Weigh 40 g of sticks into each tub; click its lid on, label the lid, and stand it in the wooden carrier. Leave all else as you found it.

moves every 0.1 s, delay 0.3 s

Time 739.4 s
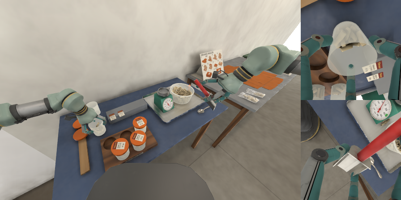C540 R572586350457589518550507586089t500489647i568541644m446542645e631535277 L418632342506598516434492575070t500543647i537479646m462478647e367562281 E500540

hold
hold
L501499499t500496499i496502499m504503499
Lt500501500i500500501m500500501
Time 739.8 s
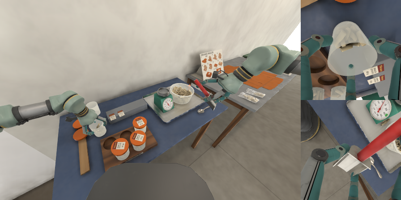C540 R572586350457588518550507586089t500489647i568541644m446542645e630535277 L418635342506598516434491574070t500543647i537479646m462478647e367564281 E500540

Lt500502500i501499500m499499500
Lt500503500i502499500m498499500
Lt500503500i503498500m497498500
Lt500508500i507496500m493496500
Lt500511500i509494500m491495500
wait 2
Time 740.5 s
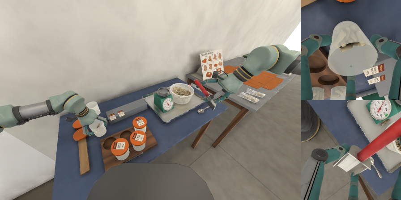C540 R572586350457588518550507586089t500489647i568541644m446542645e630535277 L418635342506598516434491574077t500546647i540477647m459477647e367564281 E500540

hold
L499490499
L499474499
L496454501
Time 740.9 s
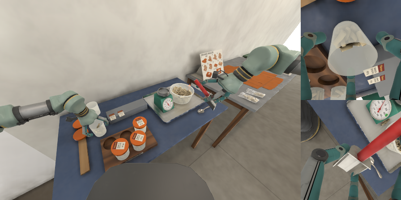C540 R572586350457588518550507586089t500489647i568541644m446542645e630535277 L418635342506598516434491574096t500556647i548472647m452472647e367564281 E500540

L490440503e499472497
L475449509498499500500
L456476516494497501500
L442506522492496502500
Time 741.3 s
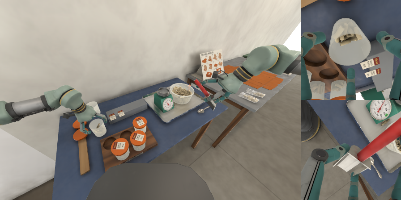C540 R572586350457589518550507586089t500489647i568541644m446542645e630535277 L417625342506598517434491575096t500557647i548472647m451472647e367561280 E500540

L435525525491495503500
L435533525491496503500
L435536524491495503500
L445535520493496503500
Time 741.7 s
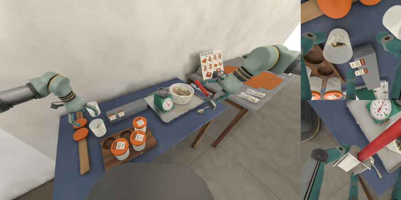C540 R572586350457588518550507586089t500489647i568541644m446542645e630535277 L403618348504599510432495573096t500557647i548472647m451472647e366555279 E500540

L460532515
L477524508
L490513503
L497504500
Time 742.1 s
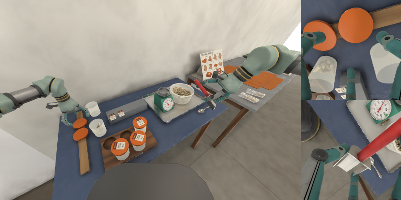C540 R572586350457589518550507586089t500489647i568541644m446542645e631535277 L382631355502600500428501569096t500557647i548472647m451472647e370559285 E500540

hold
hold
hold
hold
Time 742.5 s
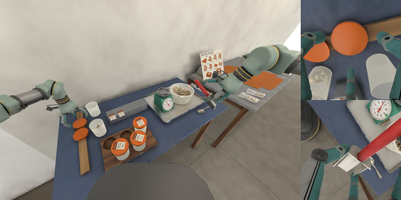C540 R572586350457589518550507586089t500489647i568541644m446542645e631535276 L378636357501600500428501569096t500557647i548472647m451472647e372562288 E500540

hold
L501498499
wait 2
L502510498
L502520497
L502528496
L501526497
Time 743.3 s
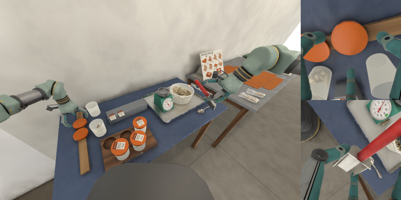C540 R572586350457589518550507586089t500489647i568541644m446542645e631535277 L378636357500600500428500569096t500557647i548472647m451472647e372562288 E500540

L501517498
hold
hold
hold
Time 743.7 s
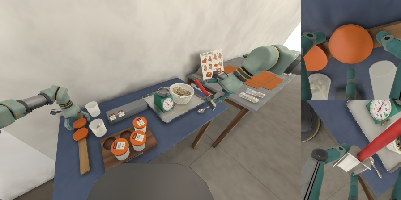C540 R572586350457589518550507586089t500489647i568541644m446542645e631535277 L379645356500600500428500569096t500557647i548472647m451472647e372566288 E500540

Lt500495500i496502500m503502500
Lt500487500i490506500m510506500
Li490506500
Lt500489500i490506500m510506500
Lt500499500i496503500m503502500
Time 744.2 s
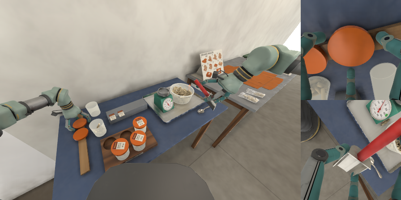C540 R572586350457588518550507586089t500489647i568541644m446542645e631535277 L379646356500600500428500569093t500554647i547473646m452473647e373567288 E500540

Lt500492499i487508498m512507498
Lt500484497i479513495m521512495
L500499499t500482496i477514494m523513494
L500497499t500482496
L500484499
L501468499
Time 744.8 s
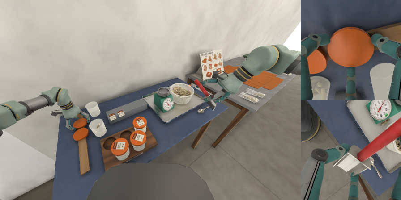C540 R572586350457588518550507586089t500489647i568541644m446542645e631535277 L379646356500600500428500569078t500547647i541476647m459477647e373567288 E500540

L503450498
L509440496
L524443490
L539453485500499500500
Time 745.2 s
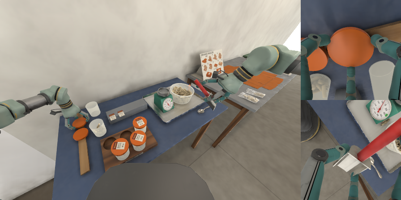C540 R572586350457589518550507586089t500489647i568541644m446542645e631535276 L379642356500600500428500569078t500546646i541476646m459477646e372565287 E500540

L554471480499499500500e500483498
L561483478
L565492476499499500500
L565495477
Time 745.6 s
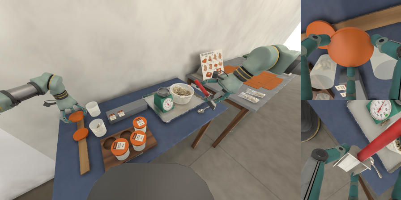C540 R572586350457589518550507586089t500489647i568541644m446542645e631535277 L385624354500600501428500569078t500546646i541476646m459477646e370556285 E500540

L559496479
L549497482
L531498488
L515498494500499499500
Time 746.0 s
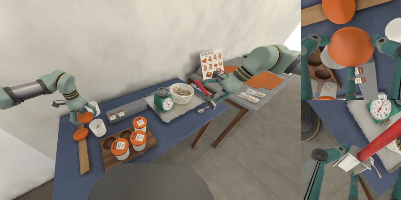C540 R572586350457588518550507586089t500489647i568541644m446542645e630535277 L406619347500600500427500568077t500546646i541476646m459477646e371553286 E500540

hold
hold
hold
hold
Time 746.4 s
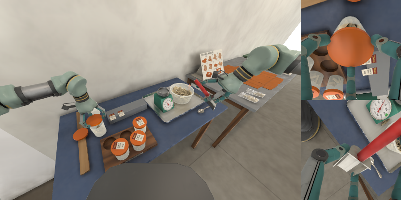C540 R572586350457588518550507586089t500489647i568541644m446542645e630535277 L419619343500600500426500568077t500546646i541476646m459477646e373553289 E500540

hold
L499505498i478515494m522512495
L499511498500501500500
L498517497
L498517498
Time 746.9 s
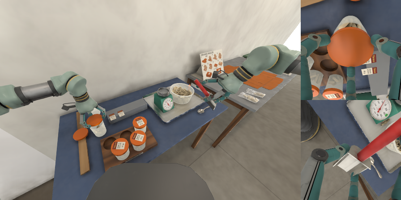C540 R572586350457588518550507586089t500489647i568541644m446542645e630535277 L419619343500600500426500567077t500546646i541476646m459477646e373554289 E500540

L498515498
L499512499
L500510499
L500509499
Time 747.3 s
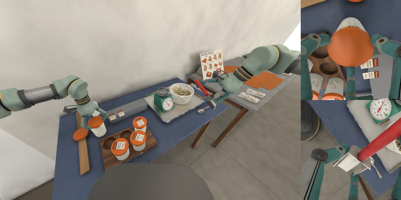C540 R572586350457588518550507586089t500489647i568541644m446542645e630535277 L419623342500600500427500568078t500546646i541476646m459477647e373556289 E500540

L500510499
L500510499
L499510499
Lm520513496
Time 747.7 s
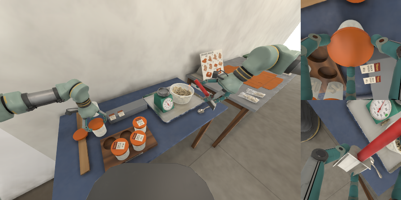C540 R572586350457588518550507586089t500489647i568541644m446542645e630535277 L418627342500600500427500568078t500546646i541477646m460477646e373558289 E500540

hold
Li477512495m521512495
hold
Lt500487498i482510497m516510497
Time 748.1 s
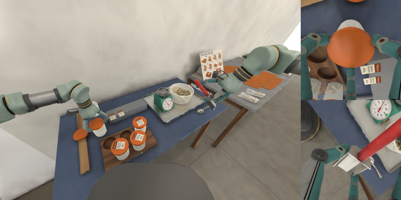C540 R572586350457588518550507586089t500489647i568541644m446542645e630535278 L418628343501600500427500568078t500547646i541477646m460477646e372559290 E500540

L499502498t500496500i494504500m505504500
L499498498t500501500i501500500m499500500
L499497498t500502500i502499500m498499500
L499495499t500503500i503499500m498499500
L499484499t500504500i503498500m497498500
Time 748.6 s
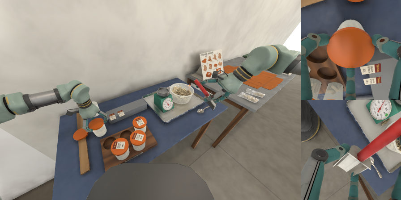C540 R572586350457588518550507586089t500489647i568541644m446542645e630535277 L418628343501600500427500568079t500548646i542476646m459476646e373559290 E500540

L499472499t500505500i504498500m495497500
L500473498m496498500
Lt500502500
hold
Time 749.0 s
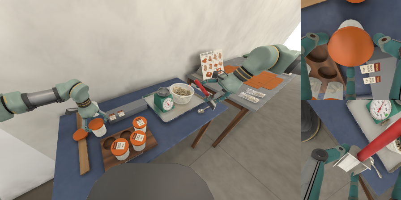C540 R572586350457589518550507586089t500489647i568541644m446542645e630535276 L418626342500600500427500568086t500551646i545475646m457475646e373558289 E500540

hold
hold
L507489503t500495500i495502500m504503500
L516482507502500502500t500488500i488506500m511506500
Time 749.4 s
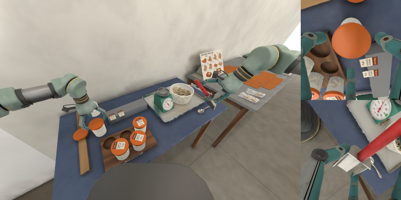C540 R572586350457588518550507586089t500489647i568541644m446542645e630535277 L418621342500600500427500568092t500554646i547474646m454473646e372555288 E500540

L533488514509501509500t500488500m511506500
L548505520516501517500t500488500i489506500m511506500
L560520525521502522500t500488500i490506500m510506500
L566527528522502522500t500488500i490506500m510506500
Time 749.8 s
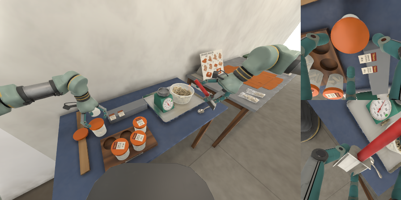C540 R572586350457589518550507586089t500489647i568541644m446542645e631535277 L421617344499600501426499568078t500547646i541476646m459476646e374554290 E500540

L565529527522502522500t500496499i496503499m505503499
L561530525522502522500t500487496i483510494m517510494e590503551
L547528519516502516500t500499500i499500500m501501500e577503537
L531525513t500489497i487507496m513507496e553506522
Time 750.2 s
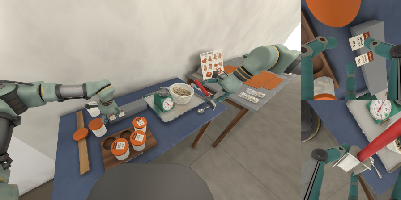C540 R572586350457589518550507586089t500489647i568541644m446542645e630535277 L440624353476594523432466565051t500533646i529483646m471483646e389553305 E500540

L514517506503500502500t500503502i505497503m495497503
Lt500495499i493504499m507504499
Lt500505502i507496503m493496503
hold
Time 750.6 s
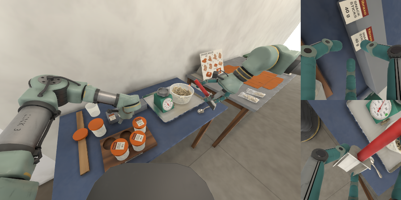C540 R571586350457588518550507586089t500489647i568541644m446542645e630535276 L455633360460583539441444559032t500525644i520488643m480488644e415554319 E500540

L500498499
L499499500
L494501505
L488503510
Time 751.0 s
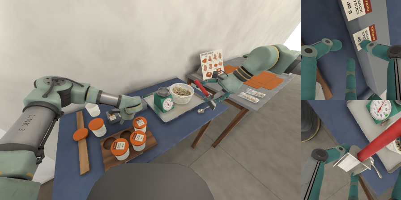C540 R572586350457588518550507586089t500489647i568541644m446542645e630535276 L456635361460583539441444558040t500528646i524486646m476486646e417556320 E500540

L485504512501499500500
L486504511
L491502507
hold
